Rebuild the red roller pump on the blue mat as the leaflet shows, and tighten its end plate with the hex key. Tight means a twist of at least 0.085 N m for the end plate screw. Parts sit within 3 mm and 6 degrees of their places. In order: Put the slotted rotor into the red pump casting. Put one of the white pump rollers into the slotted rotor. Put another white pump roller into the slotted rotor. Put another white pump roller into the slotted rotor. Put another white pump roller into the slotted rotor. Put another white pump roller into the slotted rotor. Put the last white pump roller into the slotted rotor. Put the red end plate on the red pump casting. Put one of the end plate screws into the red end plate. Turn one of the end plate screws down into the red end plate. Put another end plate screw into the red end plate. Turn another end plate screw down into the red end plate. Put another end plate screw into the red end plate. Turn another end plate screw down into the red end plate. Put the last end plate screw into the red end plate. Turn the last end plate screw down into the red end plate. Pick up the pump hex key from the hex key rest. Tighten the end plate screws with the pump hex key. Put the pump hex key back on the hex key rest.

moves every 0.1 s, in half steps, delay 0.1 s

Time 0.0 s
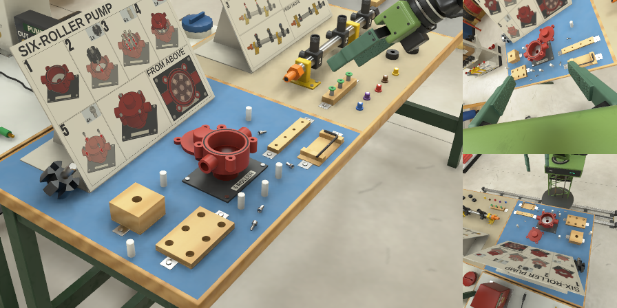C536 R548634502432571517554533578104e637498435

hold
R484506499
R458514497500500500497
R426526494
R403532488500500500482
R389538485
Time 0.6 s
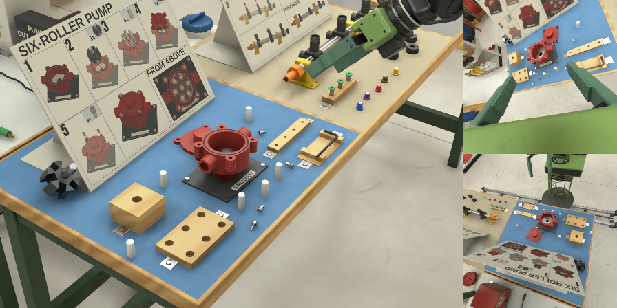C536 R536638501432571517554533578099e630499440

R385540487500500500472
R387538487508490503500
R391534486517474507474
R395530485527458511500
R399530483533446512475
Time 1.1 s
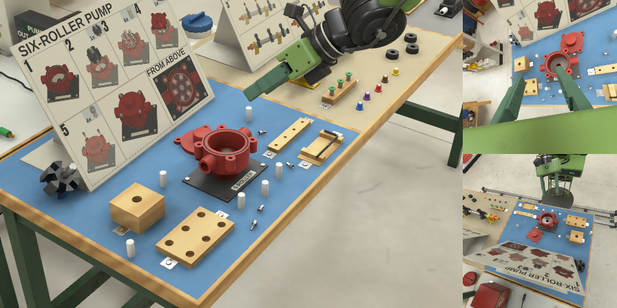C536 R506648497428568514542527586052e605506451

R399530483536442512500
R398530481538438514488
R394532480540436515500
R396534481540436515500
R398534479540436515500
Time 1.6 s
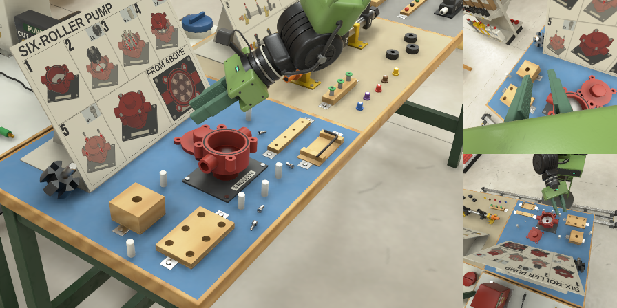C536 R477657492419559493487494599030e581519463

R400534479540436515500
R400536481540436515500
R402538482540436513500
R403540484540436513500
R405540484538436514500
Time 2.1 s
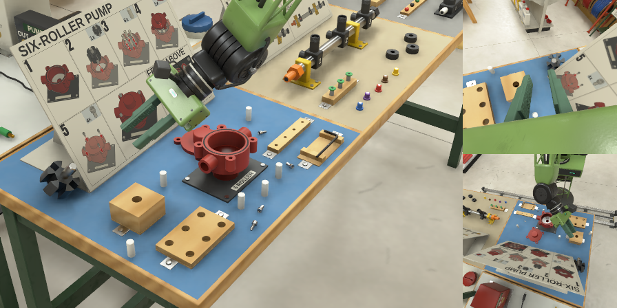C536 R450667487425557467438457566030e558535473

R413540487536442514500
R425538489533450512500
R440534494523462508500
R455536503513478504500
R475524506506492503500
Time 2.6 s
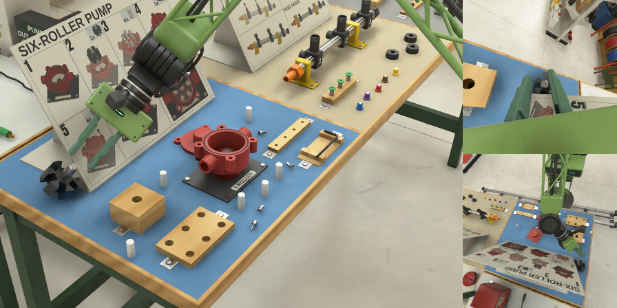C536 R429678484439563452423438517030e539552477

R491510503
hold
hold
R498500502
R493508505
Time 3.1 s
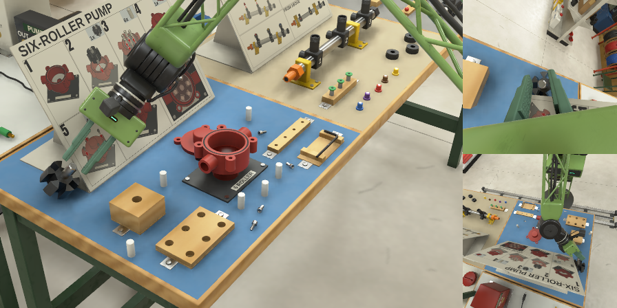C536 R427680485439563452423437515030e536556478

R487518506500498500497
R485522508
R485522506
R485520504
R485516504
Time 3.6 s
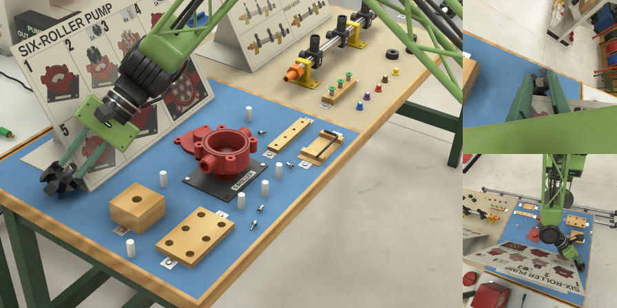C536 R424685486440563451423438514027e533560480

R491510503
hold
hold
R500500500500500502480
hold
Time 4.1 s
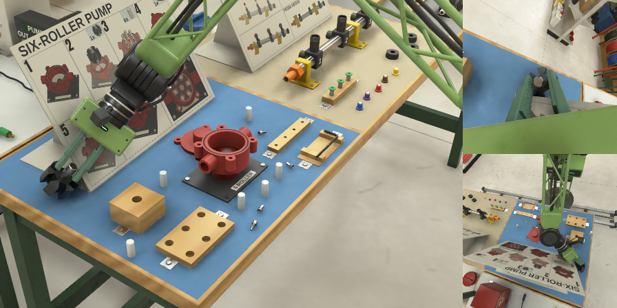C536 R422686486439563451423437514027e531563480

hold
hold
hold
hold
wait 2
R499486482502498500500
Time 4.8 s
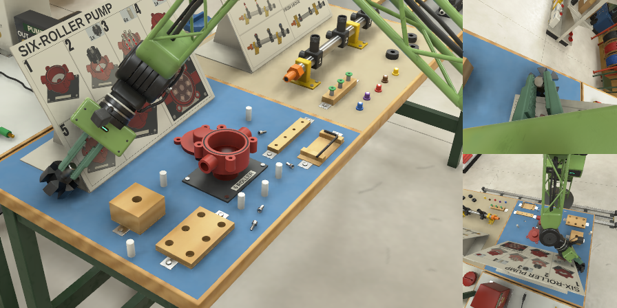C536 R422686487439562451424437514015e531563481

R500470462503492505500
R514450454512480516500
R535444463520470528500
R553450485525462533500
R563466511529458535500
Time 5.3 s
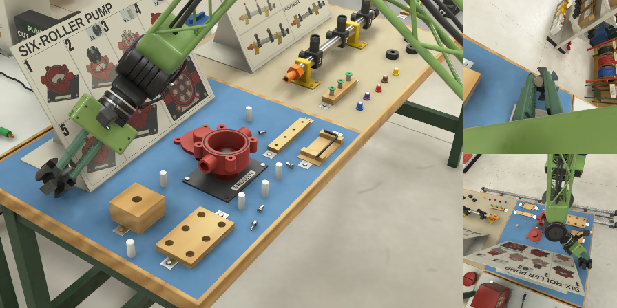C536 R425678478439560448430428499015e535556475

R565482533528456537500
R567488546528456537500
R563494557529458535500
R558498562529458535500
R554500566528456537500
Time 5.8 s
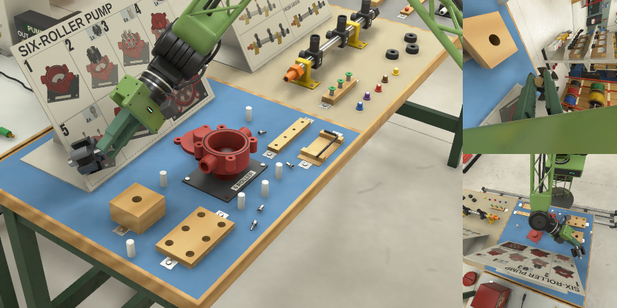C536 R443673486443556440465417455015e544551484

R549504569526456537500
R549504569526458537500
R547508569529458535500
R548514565529458535500
R546522562528458537500
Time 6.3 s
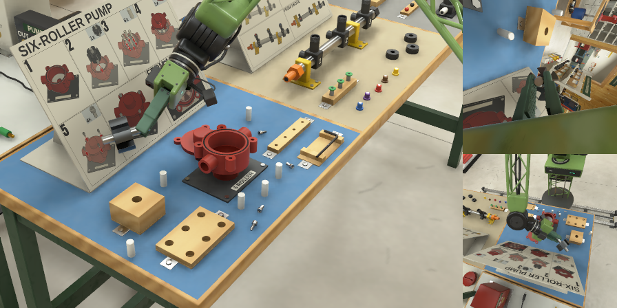C536 R457675504451556433515430430015e550555497

R545534558526458537500
R544542550525460535500
R536546538522468528500
R528536527517476521500
R516520515508486512500
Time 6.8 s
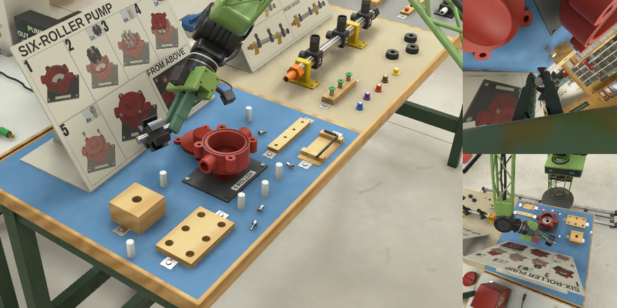C536 R469685518459559430559459431015e552562509

hold
hold
R500496500498500502500
hold
R500500500
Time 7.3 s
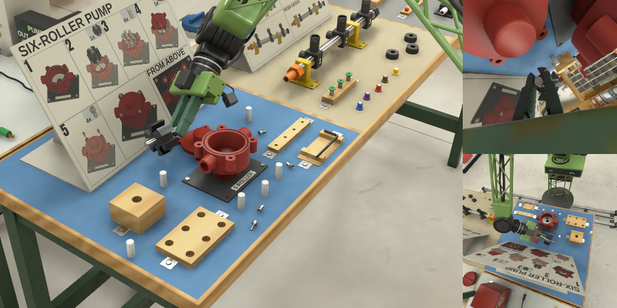C536 R470688519461560430565465433015e552564511

R500514500497500504500
R500532500
R502532500
R502520498
R500508500
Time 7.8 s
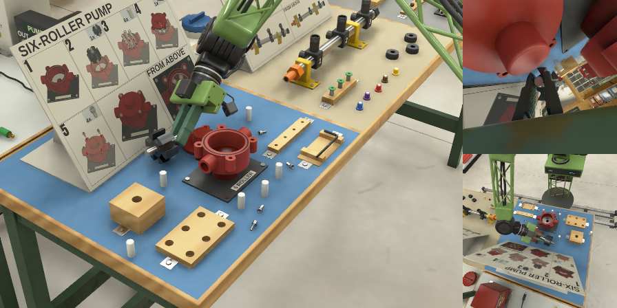C536 R471694519460559430566465433015e550567513

hold
hold
hold
R500500500500498500512
hold
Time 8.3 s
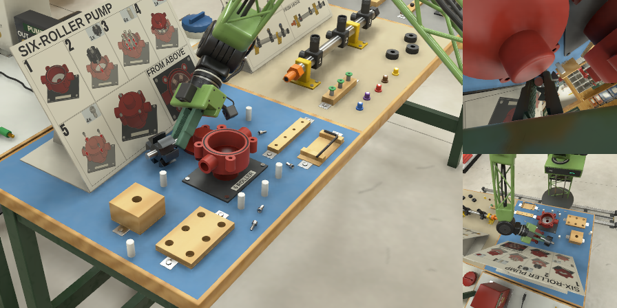C536 R470695519460559430566465433016e549568513

hold
hold
hold
hold
R495476505
R490456511504500499500
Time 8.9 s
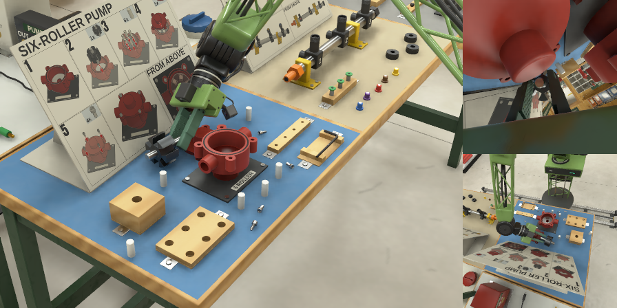C536 R470695520461559429566465434027e549569514

R490456511519502493500
R491472507535502486500
R490476498548500480500
R488480496555500477500
R488480490555500477500
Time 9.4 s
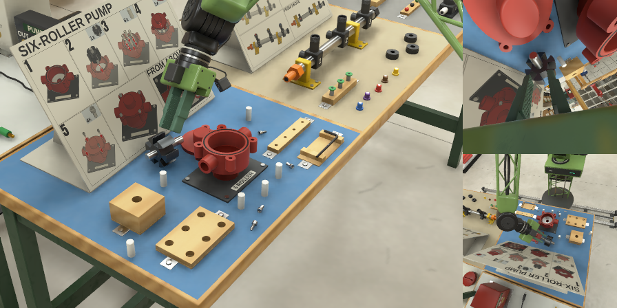C536 R468685521469580449563477425027e552556502

R486482489555500477503
R486486487552500478500
R486488487548500482500
R488492488544500481500
R488494486544502481500
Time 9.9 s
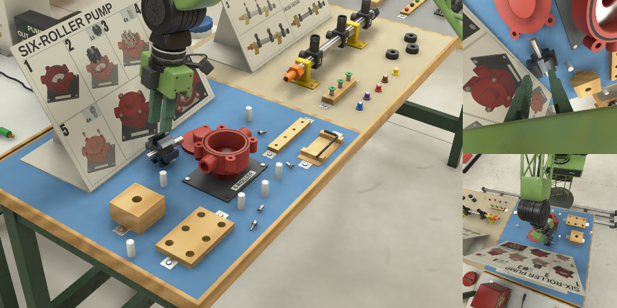C536 R464681518486599492560501420030e550545480

R486494486543502483500
R488496486541500483500
R488502486542500481500
R488508486544500481500
R491514490548500480500
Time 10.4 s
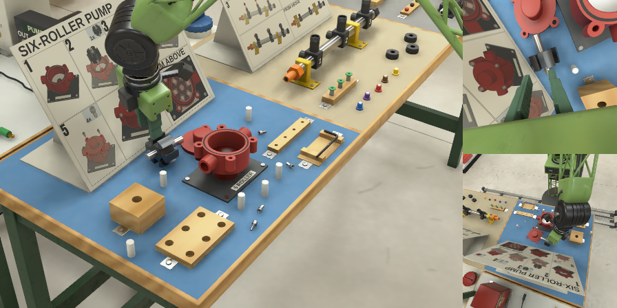C536 R461680514503596529562521424030e542544464

R495522495546500481500
R496532499535500486500
R500530502520500491500
R500522502
hold
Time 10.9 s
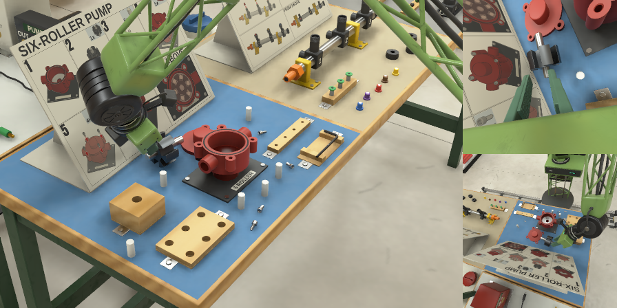C536 R459687513514582556566534433030e530553454

R502500500502500500500
hold
hold
R504514503
R505528505500498500497
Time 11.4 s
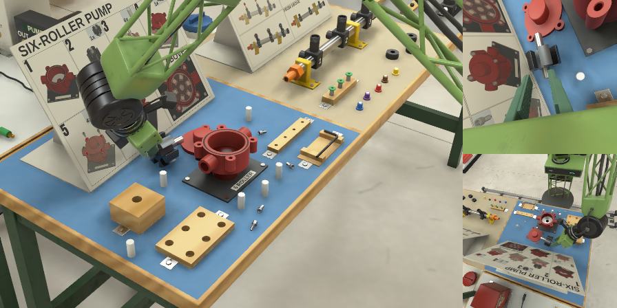C536 R460687513514581556566535433030e529553454

R505532505
R504526503500500498496
R502524500
R500522500500500500500
R500512500
